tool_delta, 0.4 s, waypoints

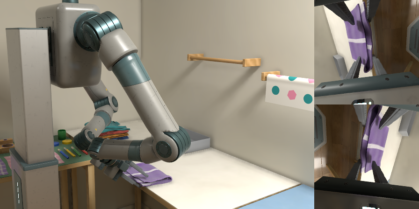R -62 609 1385, 61 67 42, 56 -74 37, 42. L -138 608 1498, 62 67 41, -56 74 -37, 42. Base. Camera 631, 0 20 98, 100 -1 0

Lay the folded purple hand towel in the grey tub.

R500500499500500500500 L499500498500500500500 B500500500
